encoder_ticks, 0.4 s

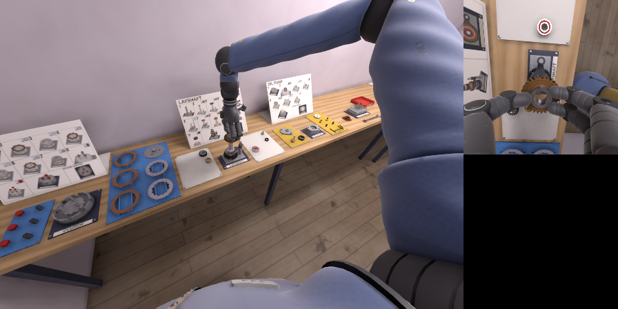R joints 114 27 -119 102 -70 19 -34, 771 -119 970, -3 -1 -100, -96 -28 3, 27, tips 0 -27 158, 15 24 161, -15 23 160. Torso joints 661. Camera 138 -18 1479, 70 -12 -71, -17 -99 0
3350,2350,694,3203,1256,2264,1663,27,0,-27,158,15,24,161,-15,23,160,661

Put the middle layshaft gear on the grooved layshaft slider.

3329,2348,690,3200,1266,2245,1664,13,0,-10,150,15,8,153,-15,8,153,661
